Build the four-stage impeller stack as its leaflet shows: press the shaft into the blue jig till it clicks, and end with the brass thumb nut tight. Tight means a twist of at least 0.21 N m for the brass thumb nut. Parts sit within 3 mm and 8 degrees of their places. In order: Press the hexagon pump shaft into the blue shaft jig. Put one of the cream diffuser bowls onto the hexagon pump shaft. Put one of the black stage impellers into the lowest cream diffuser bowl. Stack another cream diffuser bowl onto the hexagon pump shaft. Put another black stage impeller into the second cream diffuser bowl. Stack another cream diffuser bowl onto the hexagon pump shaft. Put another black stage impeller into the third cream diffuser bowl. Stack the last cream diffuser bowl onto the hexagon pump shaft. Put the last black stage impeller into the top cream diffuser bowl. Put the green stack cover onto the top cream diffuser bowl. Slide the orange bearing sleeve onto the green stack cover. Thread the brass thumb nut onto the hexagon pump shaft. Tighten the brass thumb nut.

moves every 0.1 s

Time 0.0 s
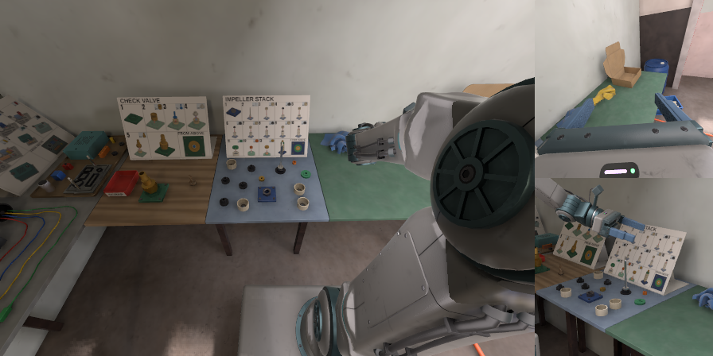C548 R600587366582529549550506413110e538519266

hold
B495500500
B486500500
B478500500
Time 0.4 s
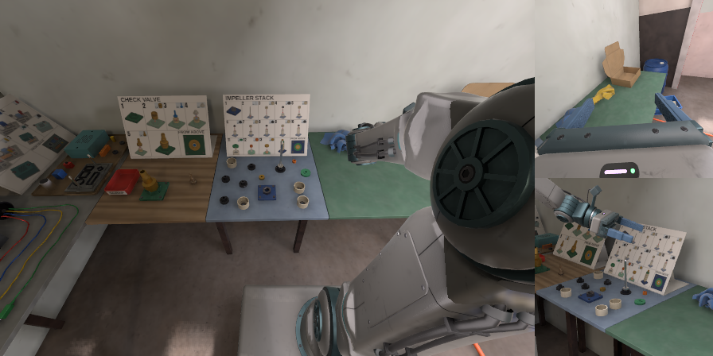C548 R600587366582530549550505413110e538519267

B480500500
hold
hold
hold
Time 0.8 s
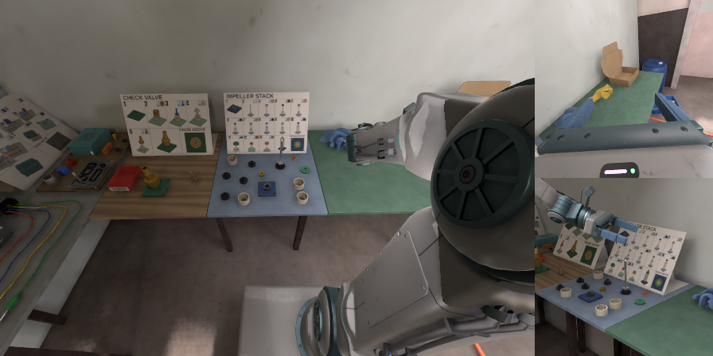C548 R600587366582530549550506413110e538519266

hold
hold
hold
hold
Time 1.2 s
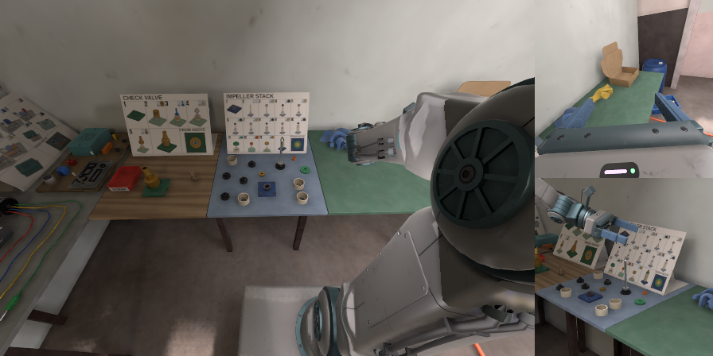C548 R600587366582529549550506413110e538519266

hold
R499503500501501502500
R498507501502502504500
R496510502502502507500
R495514502503503510500
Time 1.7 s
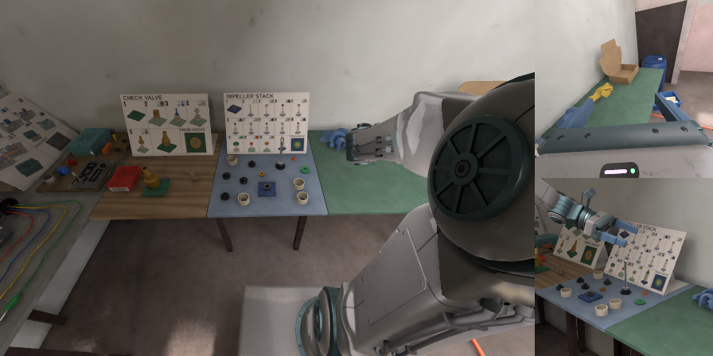C548 R599589366581533548547510413110e538519267

R493518502504505512500
R490522503505506514500
R487525504506507517500
R485528504507509520500
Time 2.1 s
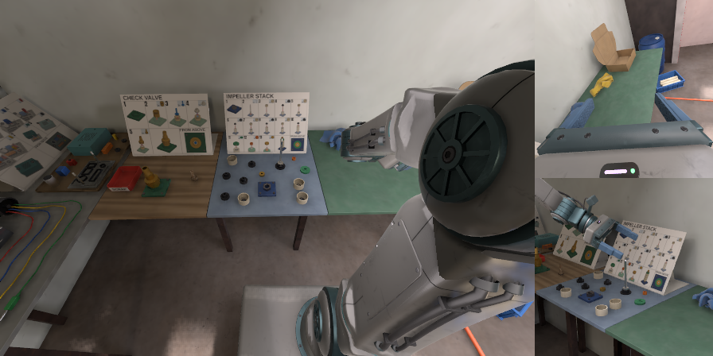C548 R595598367577546544536526410110e538519271

R481531505508510522500
R477534506509512523500
R473534506509514525500
R469536508510516528500e505503517
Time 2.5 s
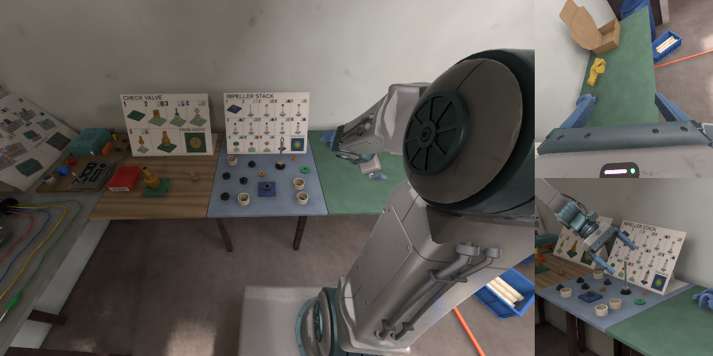C548 R585612370566565539508545411110e538520278

R465536509510517530500e507503518
R462535510510520531500e507504519
R456533513510522532500e506504520
R453530515510524533500e507505520
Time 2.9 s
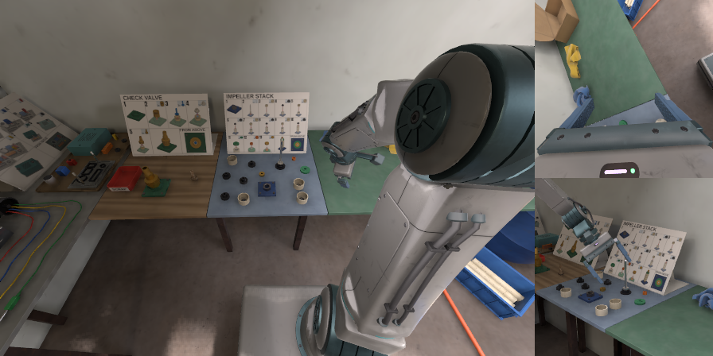C548 R569627374543583535461552424110e541522286

R451526516510526534500e508505519
R449522518510528535500e509506519
R448518521509530536500e511507520
R449513524507532536500
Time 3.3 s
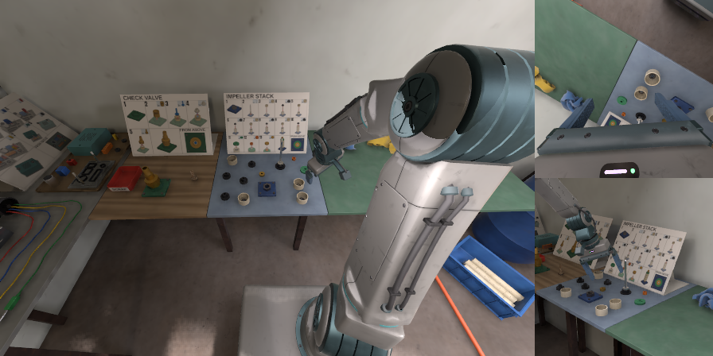C548 R547637382512592537414528457110e545525294

R451508525506533537500
R453503527505534537500
R458498529503536537500
R463495530501537536500
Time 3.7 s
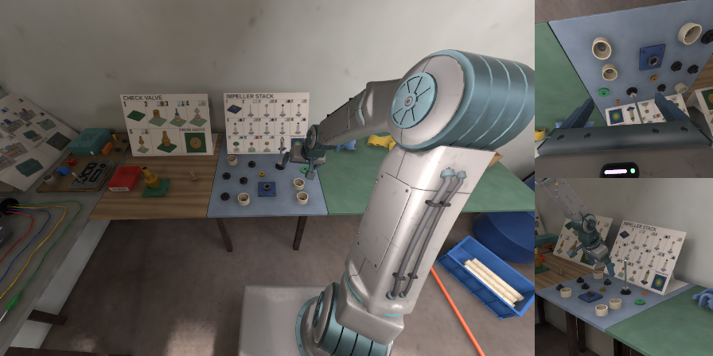C548 R528638394484588545403479507110e550529303

R469492530500537536500
R474490530499537536500
R481488530497537535500
R486488528495536534500
